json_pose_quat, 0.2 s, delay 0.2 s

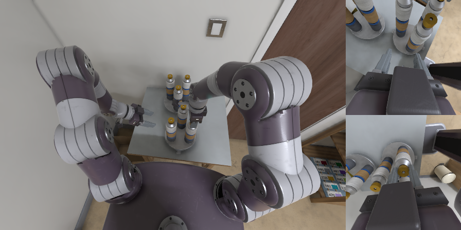R 362 -49 241, 0 -1 -100, -99 -11 0, 31. L 377 164 207, 24 -66 -71, -94 -34 -1, 62. Base. Camera 11 9 837, 54 6 -84, 12 -99 0
{"right": {"position": [0.362, -0.049, 0.241], "rotation": [0.004, 0.746, -0.666, 0.001], "gripper": 0.031}, "left": {"position": [0.377, 0.164, 0.207], "rotation": [0.217, 0.755, -0.533, 0.313], "gripper": 0.062}, "base": [0.000, 0.000, 0.000]}

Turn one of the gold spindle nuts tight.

{"right": {"position": [0.363, -0.049, 0.241], "rotation": [0.001, 0.386, -0.923, 0.002], "gripper": 0.021}}
